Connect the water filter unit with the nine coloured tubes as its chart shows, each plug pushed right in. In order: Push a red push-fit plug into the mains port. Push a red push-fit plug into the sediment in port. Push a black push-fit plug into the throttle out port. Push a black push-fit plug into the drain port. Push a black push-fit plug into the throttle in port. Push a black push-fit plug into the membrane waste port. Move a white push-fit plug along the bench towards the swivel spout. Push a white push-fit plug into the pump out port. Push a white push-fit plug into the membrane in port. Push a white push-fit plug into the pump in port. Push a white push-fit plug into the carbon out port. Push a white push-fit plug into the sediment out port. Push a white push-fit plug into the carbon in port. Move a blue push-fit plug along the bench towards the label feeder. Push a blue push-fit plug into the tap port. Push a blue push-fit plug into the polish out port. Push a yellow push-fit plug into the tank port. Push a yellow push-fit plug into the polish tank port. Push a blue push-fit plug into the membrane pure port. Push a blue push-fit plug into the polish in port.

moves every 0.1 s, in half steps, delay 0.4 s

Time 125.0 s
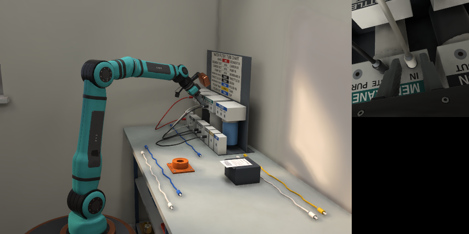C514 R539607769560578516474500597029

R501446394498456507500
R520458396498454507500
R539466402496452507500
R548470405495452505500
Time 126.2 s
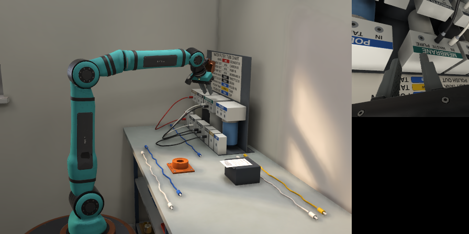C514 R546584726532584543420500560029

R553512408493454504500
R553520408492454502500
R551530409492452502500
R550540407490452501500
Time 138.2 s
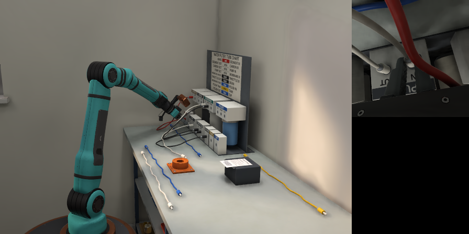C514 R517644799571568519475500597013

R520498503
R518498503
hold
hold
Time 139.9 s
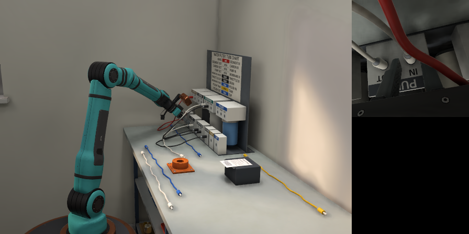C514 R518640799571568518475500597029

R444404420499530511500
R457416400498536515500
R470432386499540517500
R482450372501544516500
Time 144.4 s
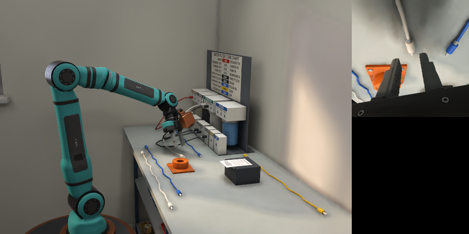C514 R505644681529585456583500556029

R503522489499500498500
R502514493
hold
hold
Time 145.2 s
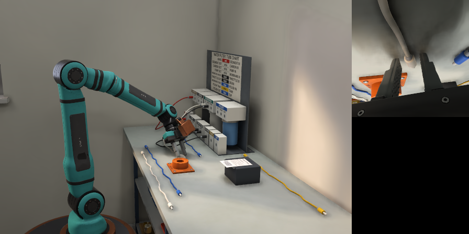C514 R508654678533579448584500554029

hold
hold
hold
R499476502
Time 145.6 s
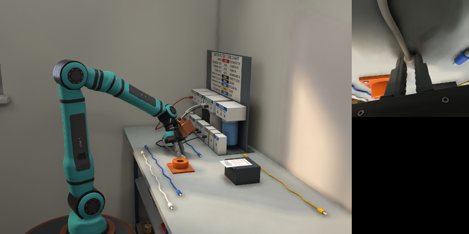C514 R508654678533579448584500554013

R498448507500498500500
R495414520500492500500
R493388535500486500500
R490376553500482500500
R488376566500476500500
R483384580500472500500
R482392590500468500500
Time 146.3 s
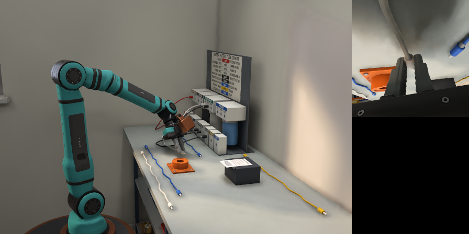C514 R507645680534579449583500556013

R481402601500464500500
R479412610500460500500
R478422621502456499500
R475432626502454499500
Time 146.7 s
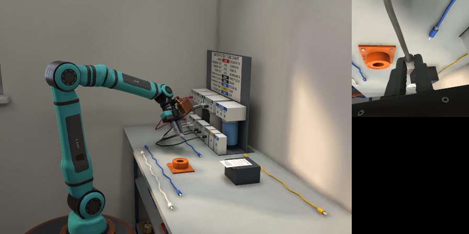C514 R505625692541579454574500567013

R475446630502452499500
R475456630502452499500
R475468630502452499500
R474478628502450501500
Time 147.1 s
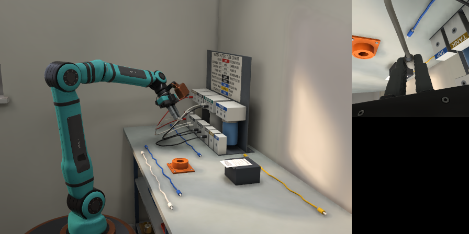C514 R502610710551579464557501582013

R475486626501450502500
R479494623500450500500
R485500623502450499500
R492506625502450499500
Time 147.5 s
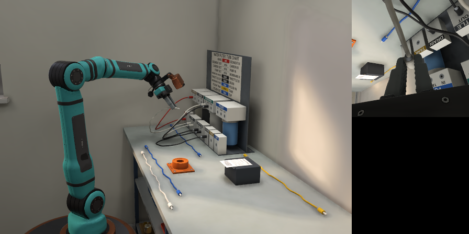C514 R497603732558579480532500595013

R511510628502452501500
R532514626502456501500
R566518614502464501500
R592518597502474499500
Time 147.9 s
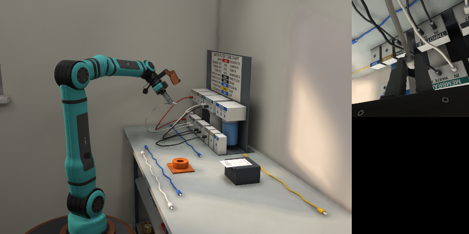C514 R494602753562579497504501600013

R616516573502484499500
R626514556
R619512539
R603510527501498498500
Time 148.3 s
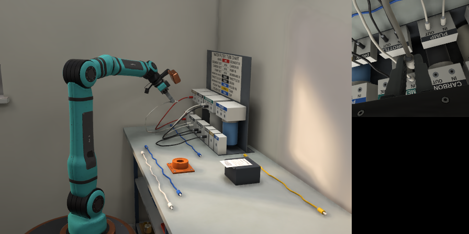C514 R500605774560579511480501598013

R577508515
R555506509
R530502504
R515500500
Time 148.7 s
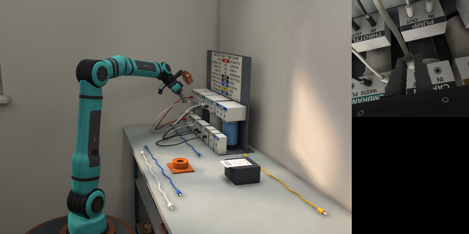C514 R519607784559580515475501597013

hold
hold
hold
hold
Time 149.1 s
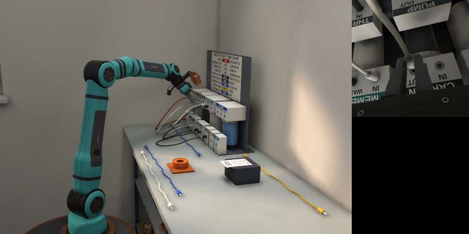C514 R529609786559579515475501597013

hold
R499496496
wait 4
R502494499501500502500
R506494500
R511494501
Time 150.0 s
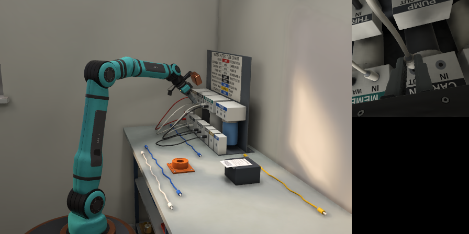C514 R529609786560579515475501597013

R513496501
R513496501
R515496500
R515496502
R518496503
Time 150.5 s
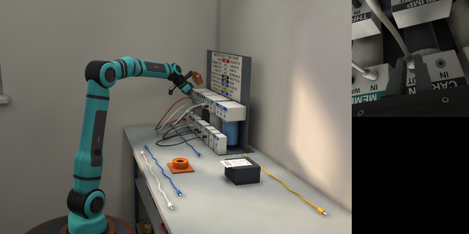C514 R531608787559579515475500597013

R520498503
R521498502
R520496503
R520498503
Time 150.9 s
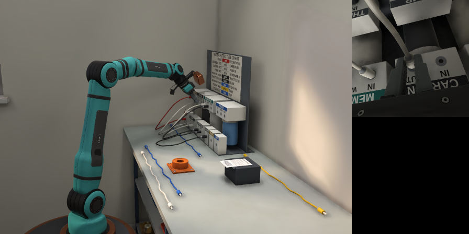C514 R533608787558580515475500597013

hold
R511498501
hold
hold
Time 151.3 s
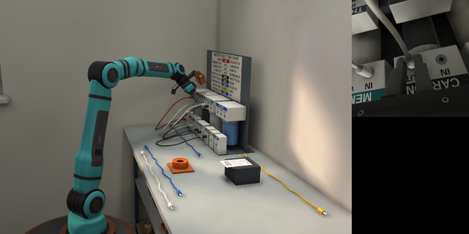C514 R535608788558580515475500597013

hold
R504498499
R499498498501500498516
hold
R499498498501500498500
hold
R493490496
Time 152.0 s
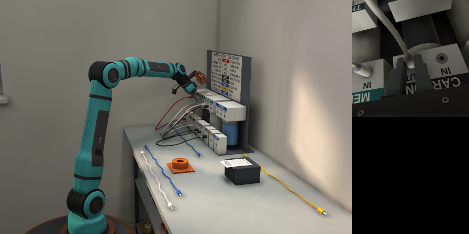C514 R535608788558580515475500597017

R485474492
R470452483500498500500
R445434466500490500500
R421430448501482502500
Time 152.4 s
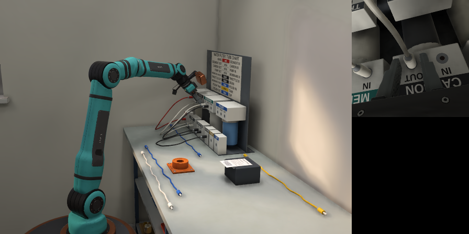C514 R535608788558580515475500597029

R404444427499472504500
R399460414497462505500
R401476408498456507500
R406482404498452507500
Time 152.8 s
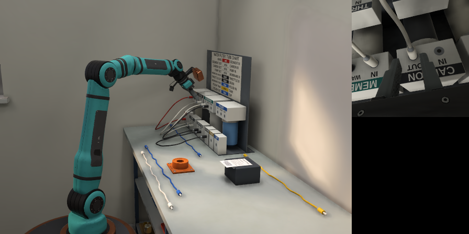C514 R528600784558580518470500595029

R414486404498452507500
R419490407496452507500
R424492409496452507500
R429494410495452505500
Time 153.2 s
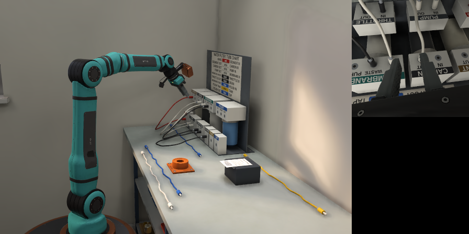C514 R511595769550582529449500586029

R432496407495450505500
R434500407493450506500
R434502408493450506500
R437506410493452504500
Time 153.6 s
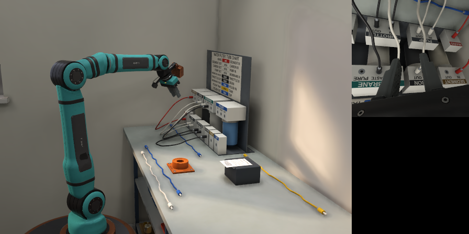C514 R498593753537584540427500568029

R441510409493452504500
R442514406492452502500
R444520406492452502500
R443526404492452502500
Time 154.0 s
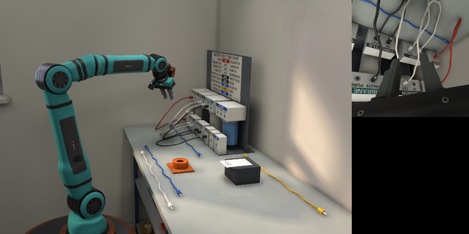C514 R488594738522586545410500544029

R445536403490450503500
R447546403490450503500
R449556402490452501500
R451566402492452500500
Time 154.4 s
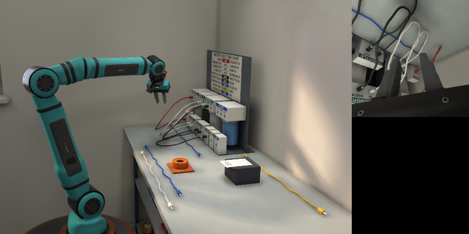C514 R478597722509588547401501517029

R451578400492452500500
R453590401490452501500
R459602406490456501500
R465610414491462498500
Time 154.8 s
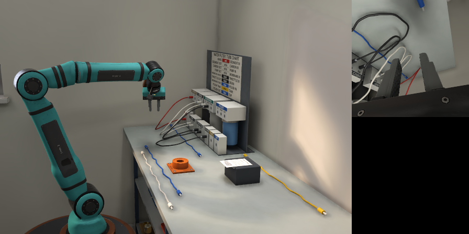C514 R470606706496590543401501488029

R473608429493470498500
R480600445494478500500
R488580464496486499500
R494558479496492501500
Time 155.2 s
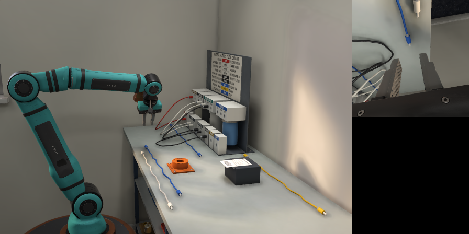C514 R463622690486592538407501463029

R495534489
hold
hold
hold
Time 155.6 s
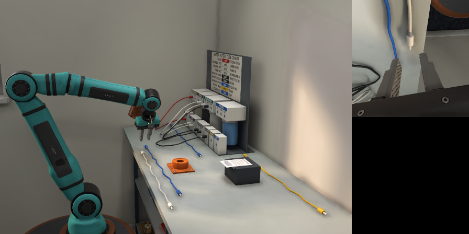C514 R461637683482592534412500453029

R500498500
hold
hold
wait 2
R501500502
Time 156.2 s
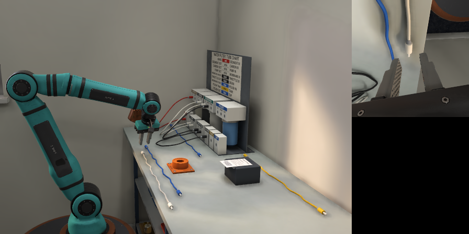C514 R461639682482593533412500453029

hold
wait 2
R498498499
hold
R498502501502500501500
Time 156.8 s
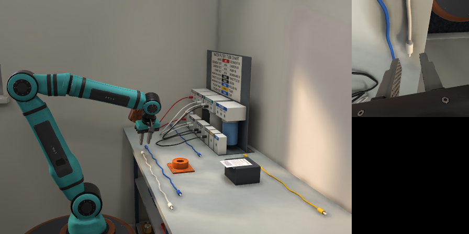C514 R461639683482593533412499453029

R499510502509502504500
R497520505517504508500
R494526510526506511500
R492534515529506513500
R489542520531506514500
R488548522526506511500
R487546520
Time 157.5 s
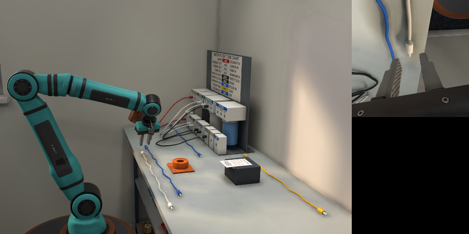C514 R461642683480590539411500454029

R490540517
R491528513
R496518507
R497508503
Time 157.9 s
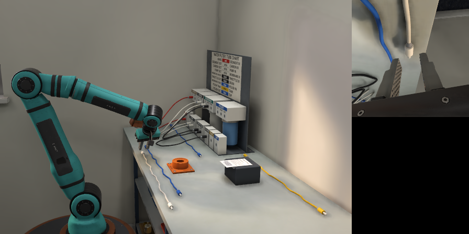C514 R459649687475580554410500457029

R498504501
hold
hold
R498498501500500500471
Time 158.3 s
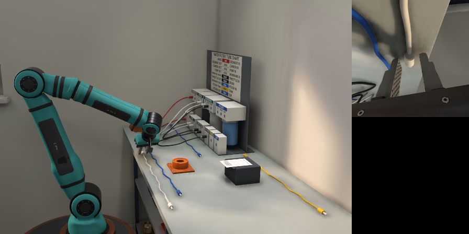C514 R458654689474579555409500458029

hold
hold
hold
hold
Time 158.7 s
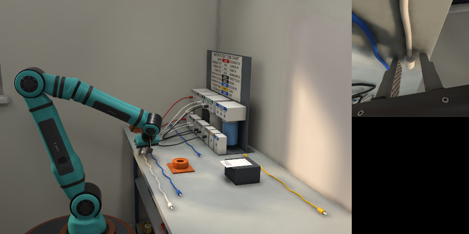C514 R458654689474579555409500458029

hold
R501476502
R502450506502504499500
R510418520502508499500
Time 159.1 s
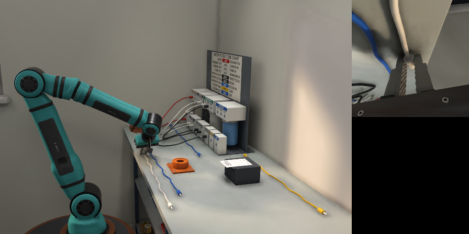C514 R458654689474579555409500458014

R516396535500516500500
R527386552500522500500
R533384565502526499500
R538390576502530499500
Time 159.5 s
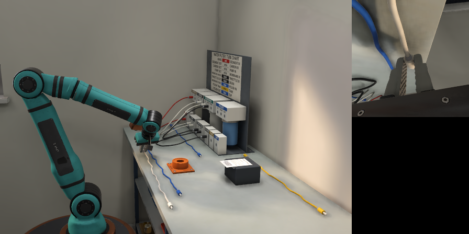C514 R458648690476579556409501459014

R543396585502534499500
R545404593502538499500
R549410598504540499500
R550418604504542499500
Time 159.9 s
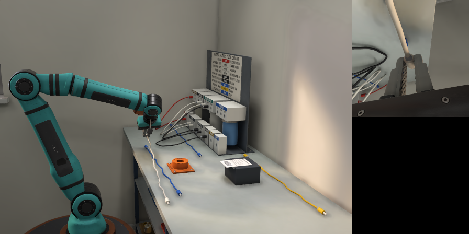C514 R464629700484580558404500473014

R553426607504544499500
R552434610501546498500
R551440612501546498500
R550448610501548498500
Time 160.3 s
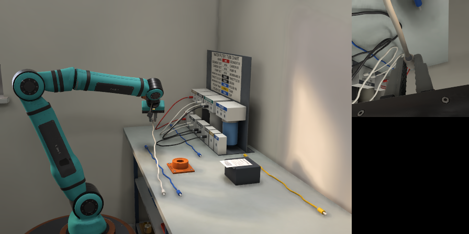C514 R472614716497580560400500495014

R548454611503548497500
R545462608501548498500
R541468607501548498500
R538474604502548499500
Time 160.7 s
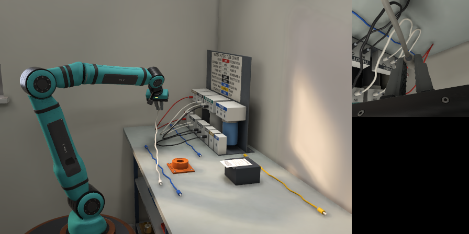C514 R481604735513580559402500522014

R537478600502546499500
R534482596501546498500
R531486595501546498500
R529488594501548498500
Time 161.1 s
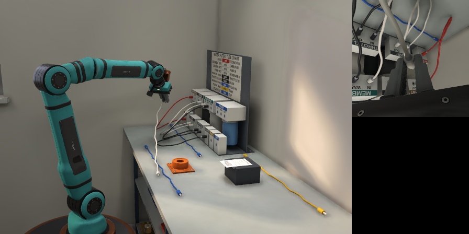C514 R488598753529580552412501548014

R526490592502548499500
R526494592502548499500
R526498592502548499500
R529502596500546500500
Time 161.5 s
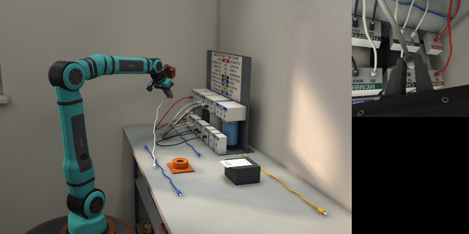C514 R494596769543580543429501570014

R532506599499546498500
R538518606499542498500
R543530608499534498500
R555544605500524500500
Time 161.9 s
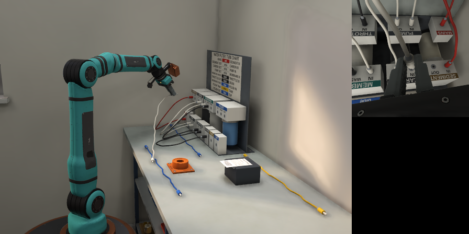C514 R498596786553580530451500587014

R563552596500514500500
R569546576
R570536555
R559520531
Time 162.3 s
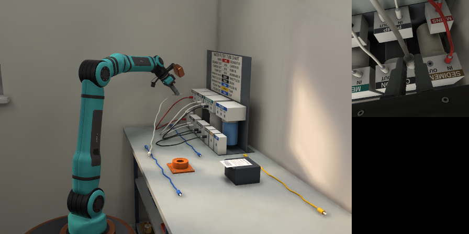C514 R505601804558580517470501595014

R544510517
R525500507
R511498501
R502498499
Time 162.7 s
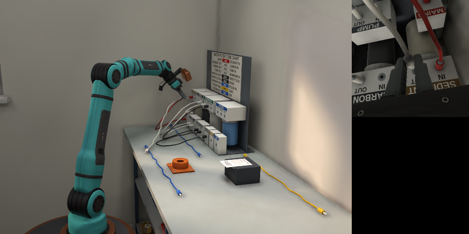C514 R517608815558580515473501596014

hold
hold
hold
hold
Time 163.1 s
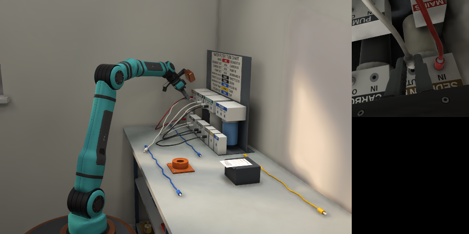C514 R520608817558580516473501596014

R499494496
R498494494
hold
hold
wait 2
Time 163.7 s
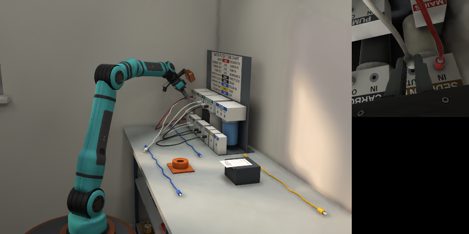C514 R520608817558580516473501596014

hold
R506498500500502500500
R515498500
R519498501
R517496501500502500500
R513494502
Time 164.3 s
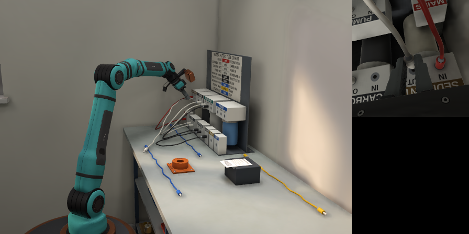C514 R520608816559580516473501596014

R513496502
R515498502
R520498503502500499500
R520498503
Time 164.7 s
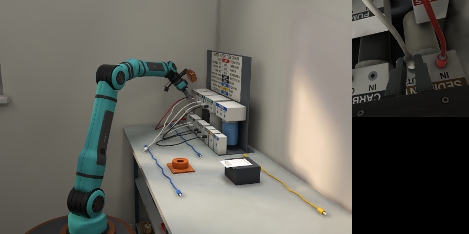C514 R523608817559580515474501597014

R522498504
R520498503
R520498503
R518498503
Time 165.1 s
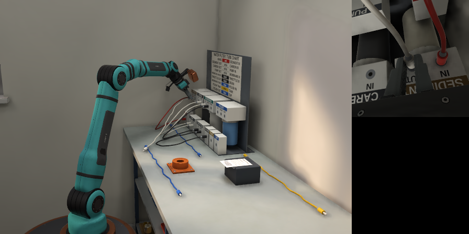C514 R526608818558580515475501597014

hold
hold
hold
R504498501
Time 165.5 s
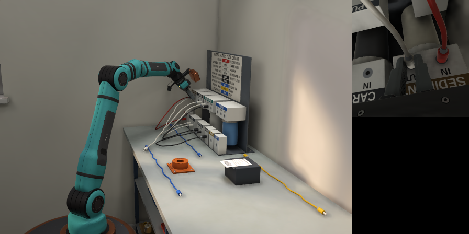C514 R527608818558580514475501597014

R499498498501500498516
hold
hold
R495494495501498498500
R495490495
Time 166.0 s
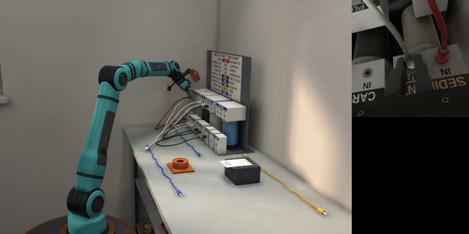C514 R527608818558581514475501597014

R485474492501500498500
R471454485500504500500
R445436468501510502500
R425432449500520506500
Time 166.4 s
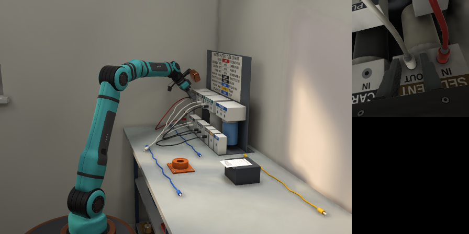C514 R527609818558580515474501597030

R413444429498530509500
R410460418499538511500
R419478413499544513500
R425484413499546513500
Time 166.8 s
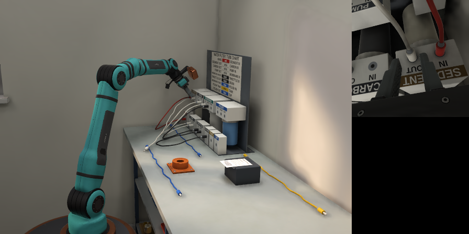C514 R522602815558580513477500597030

R434490415500546515500
R439492418500546515500
R445492418502546514500
R448494419502548514500
